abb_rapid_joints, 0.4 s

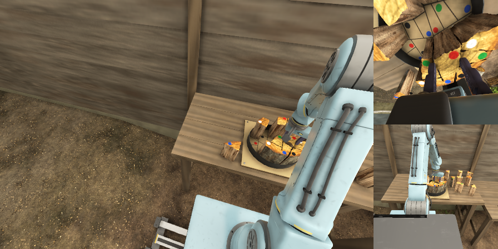R joints 1 33 -17 114 5 41 -21, 506 -111 151, 0 -1 -100, -30 -95 1, 43. Torso joints 532. Base. Camera 12 205 733, 59 17 -79, 27 -96 0
MoveAbsJ [0.6,32.7,-17.4,114.0,4.6,41.3,-21.1], vmax, fine, tool0;
g_MoveTo 43.2;
Set_torso [532.3];
Set_base [0.0,0.0,0.0];

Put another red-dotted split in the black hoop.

MoveAbsJ [0.8,33.2,-17.1,114.8,5.2,39.9,-21.0], vmax, fine, tool0;
g_MoveTo 33.4;
Set_base [0.0,0.1,0.0];
